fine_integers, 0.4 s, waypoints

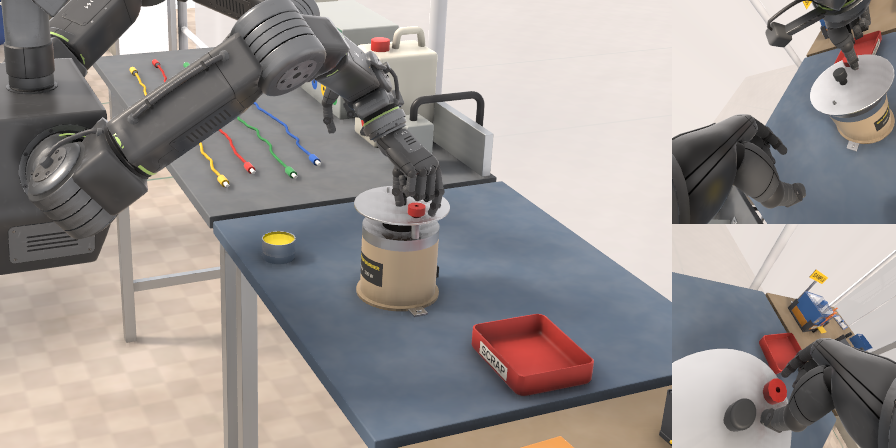R 580 -151 173, 1 0 -100, 51 -86 0, 29, tips 13 11 105, 13 68 105, 5 37 63, -8 34 56, -17 33 50. L 564 81 218, 0 0 -100, -87 49 0, 25, tips 12 -13 104, 13 -66 105, 5 -36 63, -8 -34 55, -18 -33 50. Base. Camera -125 -1529 836, 35 84 -41, 93 -37 2
57966,-15096,17312,30292,8211,82,2878,1267,1066,10471,1250,6752,10525,531,3656,6285,-828,3420,5574,-1749,3281,5034,56380,8056,21762,-15796,27146,31,2523,1229,-1318,10417,1264,-6553,10514,534,-3649,6262,-800,-3426,5502,-1754,-3260,4974,0,0,0

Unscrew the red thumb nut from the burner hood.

58004,-15247,17285,30303,8208,73,2882,1290,1117,10462,1294,6812,10543,482,3657,6271,-834,3440,5573,-1725,3276,4989,56282,8057,21792,-15797,27147,30,2487,1198,-1335,10425,1243,-6521,10526,535,-3650,6281,-804,-3439,5493,-1730,-3260,4966,-5,3,-3
